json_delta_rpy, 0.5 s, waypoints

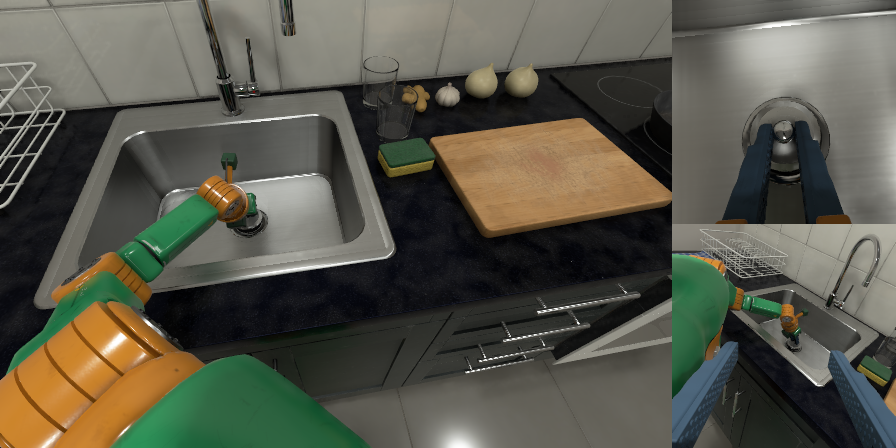R 215 -84 1199, 9 95 -30, 99 -5 16, 80. L 385 491 779, 40 40 -82, 71 -71 0, 19. Camera 114 45 1339, 51 36 -78, 58 -82 0

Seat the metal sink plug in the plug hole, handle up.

{"right": {"position": {"x": 0.2, "y": 0.1, "z": 0.0}, "rotation": {"roll": 0.1, "pitch": 0.0, "yaw": 0.0}}, "left": {"position": {"x": -1.0, "y": -0.7, "z": -13.2}, "rotation": {"roll": -0.1, "pitch": 0.0, "yaw": 0.0}, "grip": 0.00}}
